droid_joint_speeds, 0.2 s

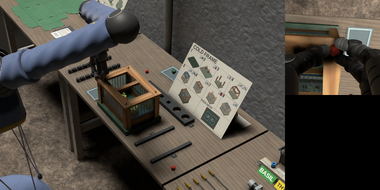R joints 126 39 -115 134 -70 19 92, 553 -159 976, 0 0 -100, -1 100 0, 6, tips 0 -15 177, 15 13 178, -15 13 178. Torso joints 594. Base. Camera -244 -1785 2237, 43 67 -61, 84 -54 -1

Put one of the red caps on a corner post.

[0.00, 0.00, 0.00, 0.00, 0.00, 0.00, 0.00, 1.00, 0.000, -0.008, 0.004, 0.000, 0.003, 0.005, 0.000, 0.000, 0.000, 0.000, 0.000, 0.000, 0.00]
